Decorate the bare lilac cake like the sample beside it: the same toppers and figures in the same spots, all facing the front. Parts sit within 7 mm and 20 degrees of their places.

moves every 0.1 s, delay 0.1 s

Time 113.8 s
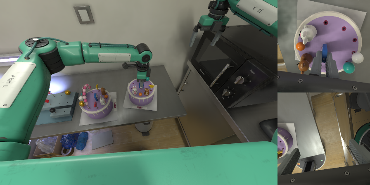C552 R586574389500600500600500507110e633540311 L507625362500600500511500599009e420552331

L499501498
hold
hold
L499499499500500499513
hold
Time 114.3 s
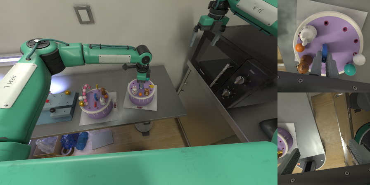C552 R586574389500600500600500507110e633540311 L507626362500600500511500599009e420553331

L499498499500500500500
hold
L499497499
L499489499
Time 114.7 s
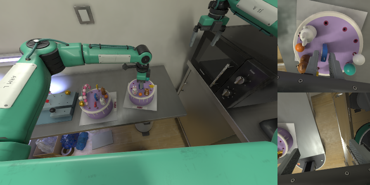C552 R586574389500600500600500507110e633540311 L507626362500600500511500599022e420553331

L498478499e499486499
L492465498
L483455498
L468460499
